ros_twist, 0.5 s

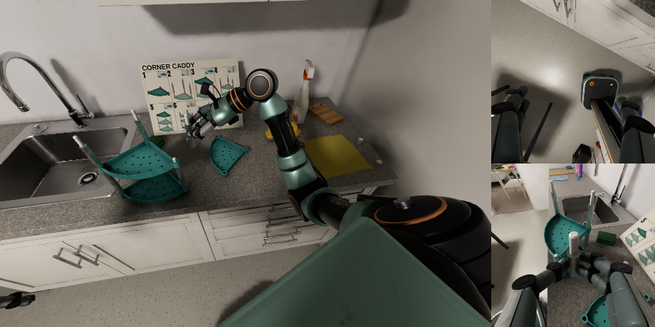R 576 -147 243, 43 69 -58, 85 -52 1, 8, tips 0 -13 144, 12 15 146, -12 11 146. L 380 352 159, 0 0 -100, 0 -100 0, 126, tips 0 75 145, 12 -74 147, -12 -74 147. Base. Head -32 48. Camera 121 -41 594, 57 -35 -74, -53 -85 0

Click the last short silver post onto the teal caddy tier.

right_twist: {linear: {x: -0.015, y: 0.125, z: -0.002}, angular: {x: 0.00, y: 0.01, z: 0.34}}
right_gripper: {position: 0.000}
right_thumb: {thumb_x: 0.000, thumb_y: 0.000, thumb_z: 0.000}
right_index: {index_x: 0.000, index_y: -0.002, index_z: -0.002}
right_middle: {middle_x: 0.000, middle_y: 0.000, middle_z: 0.000}
left_twist: {linear: {x: 0.000, y: 0.002, z: -0.001}, angular: {x: 0.00, y: 0.00, z: 0.00}}
left_gripper: {position: 0.126}
left_thumb: {thumb_x: 0.000, thumb_y: 0.000, thumb_z: 0.000}
left_index: {index_x: 0.000, index_y: 0.000, index_z: 0.000}
left_middle: {middle_x: 0.000, middle_y: 0.000, middle_z: 0.000}
cmd_vel: {linear: {x: 0.000, y: 0.000}, angular: {z: 0.000}}
head: {pan: 0.00, tilt: 0.00}
